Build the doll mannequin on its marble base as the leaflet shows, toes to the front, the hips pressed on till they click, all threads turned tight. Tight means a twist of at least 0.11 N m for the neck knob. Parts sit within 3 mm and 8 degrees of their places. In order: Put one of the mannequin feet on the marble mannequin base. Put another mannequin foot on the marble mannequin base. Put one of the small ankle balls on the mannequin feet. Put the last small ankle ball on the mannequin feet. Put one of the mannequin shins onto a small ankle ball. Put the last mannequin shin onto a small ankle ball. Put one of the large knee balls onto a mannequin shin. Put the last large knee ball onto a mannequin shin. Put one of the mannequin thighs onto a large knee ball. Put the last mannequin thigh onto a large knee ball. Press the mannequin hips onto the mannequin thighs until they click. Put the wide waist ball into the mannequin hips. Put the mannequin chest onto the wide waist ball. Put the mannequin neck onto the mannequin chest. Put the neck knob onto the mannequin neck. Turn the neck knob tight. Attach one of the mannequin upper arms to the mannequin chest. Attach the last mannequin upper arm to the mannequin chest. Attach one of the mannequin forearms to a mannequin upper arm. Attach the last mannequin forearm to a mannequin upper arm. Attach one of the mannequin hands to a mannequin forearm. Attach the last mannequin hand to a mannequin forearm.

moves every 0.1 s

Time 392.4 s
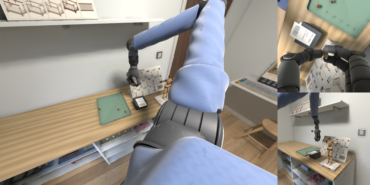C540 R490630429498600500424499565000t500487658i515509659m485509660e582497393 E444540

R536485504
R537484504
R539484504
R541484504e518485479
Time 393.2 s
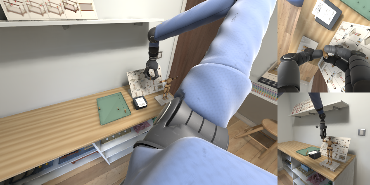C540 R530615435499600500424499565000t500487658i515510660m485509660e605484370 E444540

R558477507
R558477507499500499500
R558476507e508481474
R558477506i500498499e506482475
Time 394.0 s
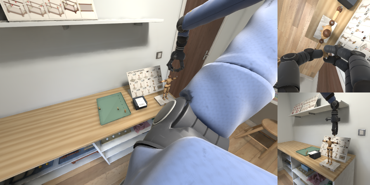C540 R578600442499600499424500565000t500487658i515509660m485509660e616470345 E444540

R535511504
R517516501500501498500
R505511500
hold
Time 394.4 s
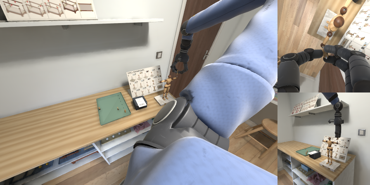C540 R589605443500600498425501566000t500487658i515509660m485509660e618473345 E444540

hold
hold
hold
hold
R499499499
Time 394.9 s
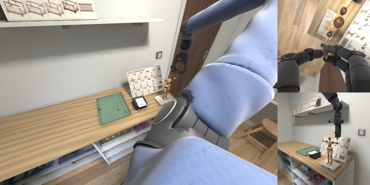C540 R588605444500600499425501566000t500487658i515509660m485509660e618473345 E444540

R499499499
R499499499
hold
hold
R504501496502500507500
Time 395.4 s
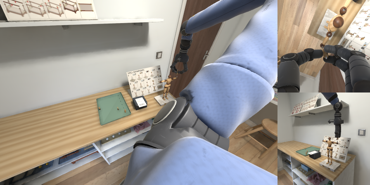C540 R588606443499600499425500566000t500487658i515509660m485509660e618473345 E444540

R508505494503500514500
R508505494502501511500
R503505497
R498504499500500500500
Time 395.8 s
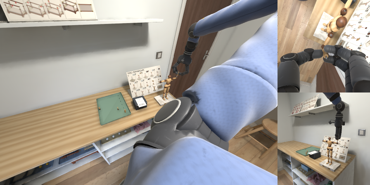C540 R590608442487599501426489566000t500487658i515509660m485509660e626479339 E444540

R497503499
R498502499
R500502499
R501502498
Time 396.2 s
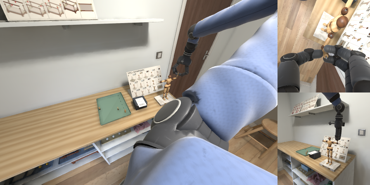C540 R590610442487599501426490566000t500487658i515509660m485509660e627479339 E444540

R500501498
hold
hold
hold
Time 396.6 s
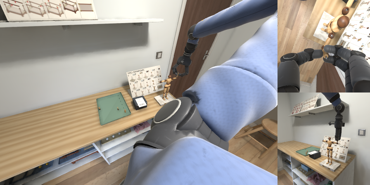C540 R590610442487599501426490566000t500487658i515509660m485509660e627480339 E444540

hold
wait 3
R499503499
R498507499i500499500
R498505499t500499500i500501500m500501500
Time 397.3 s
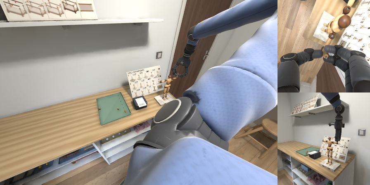C540 R590613442487599501426490566000t500487658i515509660m485509660e628480340 E444540

Rt500496500i500505500m500505500
Rt500494500i500508500m500508500
Ri500508500m500508500
hold
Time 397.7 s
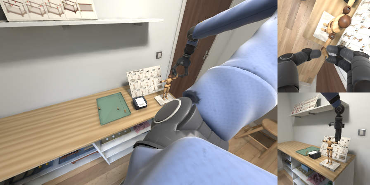C540 R590613442487599501426490566013t500481658i515517660m485517660e628481340 E444540

hold
hold
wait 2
R498487498
R493474496
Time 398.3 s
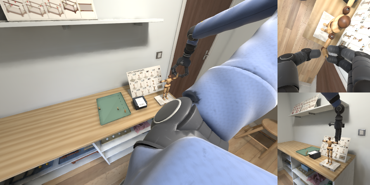C540 R589611442487599501426490566015t500481658i515518660m485519660e627480339 E444540

R479466490500499500500e491485495
R464466484
R451481479500498499500
R444500476499497499500
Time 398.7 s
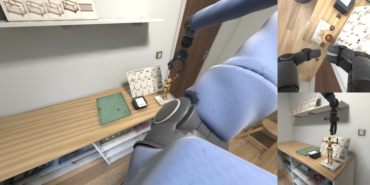C540 R575599436488599502424490565015t500481658i515518660m485519660e625473336 E444540

R443514476499496499500
R443520476499496499500
R444521475499495499500
R444521475500495499500e489512530
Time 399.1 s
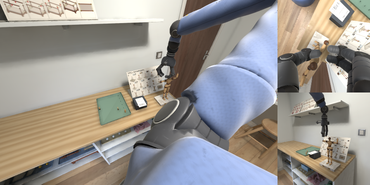C540 R551607425491600500420493560015t500481658i515518660m485519660e622477344 E444540

R444522474500495499500
R444522474500495499500
R445522476500495499500
R445522476500495499500
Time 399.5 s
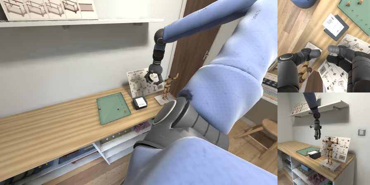C540 R526617415494600500416495554015t500481658i515518660m485519660e615483360 E444540

R447521476500495499500
R449520476500495499500e474528544
R456517479500496499500e475526539
R465513483500497499500
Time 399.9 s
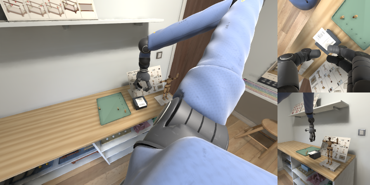C540 R505627405497600500412497548015t500481658i515518660m485519660e603495379 E444540

R469511485500497500500
R471511485500497500500e485536528
R476511488e487534524
R480510490500499500500
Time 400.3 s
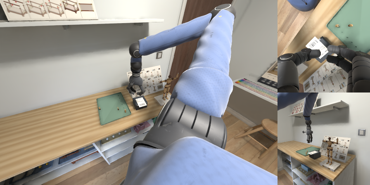C540 R492632399498600499410498544015t500481658i515518660m485519660e595508391 E444540

R482509490500498500500
R482509490
R482509491501499500500e476494509
R482511491501498500500e468480506
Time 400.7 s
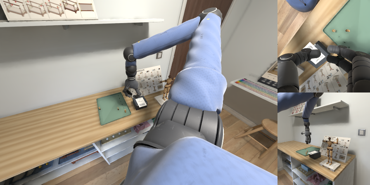C540 R484637396499600500410499543015t500481658i515518660m485519660e584508397 E444540

R481514491500498500500e464475505
R481516491e461476504
R482516492500499500500e460479504
R483517492e457480503
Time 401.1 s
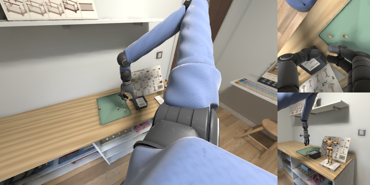C540 R476645392501600500409501540015t500481658i515518660m485519660e564495399 E444540

R483525492500499501500e451483504
R484532492500499501500e454498509
R487535493500499501500e465515513
R492531496
